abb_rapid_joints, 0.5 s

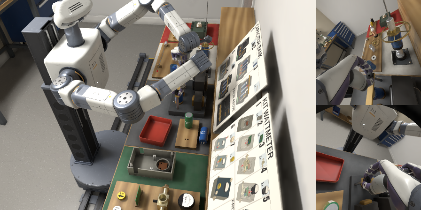R joints 99 23 -86 68 132 -106 -95, 524 -84 142, 1 1 -100, -86 50 0, 14, tips 19 33 124, 25 61 126, 5 63 126, -10 43 56, -22 42 51. L joints 125 8 -126 76 126 -111 171, 524 122 142, 1 2 -100, 50 -86 -1, 15, tips 16 -31 124, 24 -60 125, 7 -62 126, -10 -43 56, -22 -42 51. Torso joints 546. Base. Camera 674 -1024 986, -18 70 -69, 98 19 -7
T_ROB_R: MoveAbsJ [99.0,22.7,-85.7,68.0,132.2,-105.9,-95.1], vmax, fine, tool0;
T_ROB_R: g_MoveTo 14.0;
T_ROB_R: Set_thumb [18.7,33.1,124.2];
T_ROB_R: Set_index [24.5,61.4,125.5];
T_ROB_R: Set_middle [5.5,63.0,125.8];
T_ROB_R: Set_ring [-9.8,42.8,55.6];
T_ROB_R: Set_little [-22.2,42.1,50.9];
T_ROB_L: MoveAbsJ [124.9,7.7,-125.9,76.5,126.0,-111.0,171.3], vmax, fine, tool0;
T_ROB_L: g_MoveTo 15.3;
T_ROB_L: Set_thumb [16.0,-30.6,124.0];
T_ROB_L: Set_index [23.8,-59.7,125.0];
T_ROB_L: Set_middle [6.7,-62.0,125.7];
T_ROB_L: Set_ring [-10.1,-43.1,55.8];
T_ROB_L: Set_little [-21.9,-41.7,51.0];
Set_torso [546.5];
Set_base [0.0,0.0,0.0];

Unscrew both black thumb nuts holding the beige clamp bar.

T_ROB_R: MoveAbsJ [99.1,18.0,-85.9,63.4,130.5,-113.6,-106.1], vmax, fine, tool0;
T_ROB_R: g_MoveTo 0.1;
T_ROB_R: Set_thumb [11.3,55.4,115.7];
T_ROB_R: Set_index [22.4,49.9,121.5];
T_ROB_R: Set_middle [5.5,50.4,120.9];
T_ROB_R: Set_ring [-9.9,42.6,55.8];
T_ROB_R: Set_little [-21.9,42.1,51.1];
T_ROB_L: MoveAbsJ [130.1,1.2,-140.8,71.6,143.3,-106.1,172.3], vmax, fine, tool0;
T_ROB_L: g_MoveTo 0.4;
T_ROB_L: Set_thumb [17.2,-51.0,116.5];
T_ROB_L: Set_index [22.0,-49.7,121.6];
T_ROB_L: Set_middle [5.4,-48.9,119.5];
T_ROB_L: Set_ring [-10.4,-42.6,55.9];
T_ROB_L: Set_little [-21.3,-41.0,51.3];
Set_torso [547.6];
Set_base [0.1,0.0,0.0];
